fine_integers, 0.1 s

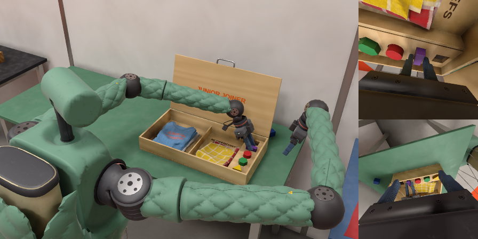R 751 -543 211, -1 34 -94, -100 -3 0, 100. L 833 -352 72, 2 -50 -87, 100 4 0, 26. Base. Camera -532 -788 1172, 70 44 -56, 52 -85 0
75139,-54280,21140,-20688,19982,3593,9975,83332,-35197,7223,18823,19650,-5081,2594,0,0,0

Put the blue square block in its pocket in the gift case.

75137,-54274,21145,-20692,19983,3594,9975,83348,-35103,7432,18821,19645,-5084,2594,2,-1,-1
